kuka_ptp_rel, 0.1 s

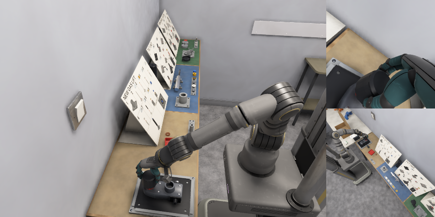R joints -79 24 -56 114 -13 25 57, 480 163 97, 0 1 -100, 96 -28 0, 47, tips 12 7 104, 21 66 105, 6 67 105. Torso joints 451. Base. Camera 371 668 807, 9 -79 -61, -99 -12 1

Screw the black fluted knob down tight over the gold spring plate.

PTP_REL {A1 1.81, A2 5.22, A3 0.02, A4 -6.16, A5 4.20, A6 9.71, A7 7.65}
GRIP(32.2)
